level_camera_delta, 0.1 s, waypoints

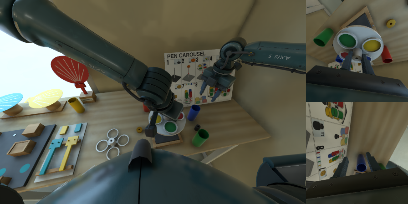R 264 336 359, 0 100 1, 58 1 -82, 54. L 55 321 235, 25 91 33, -81 1 58, 28. Base. Head -5 47. Camera 471, 0 73 68, 100 0 0

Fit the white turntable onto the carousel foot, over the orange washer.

R500500500 L499506499500502501488 B501501500 E501500
